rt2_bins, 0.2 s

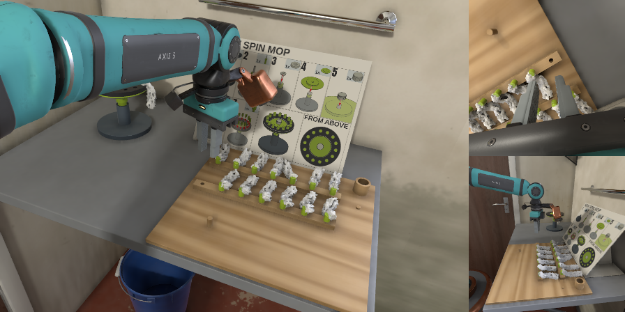R 666 -95 124, 0 1 -100, 39 92 0, 25. Camera 53 -305 545, 80 20 -56, 28 -96 7

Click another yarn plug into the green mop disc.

0 119 118 110 128 128 138 186
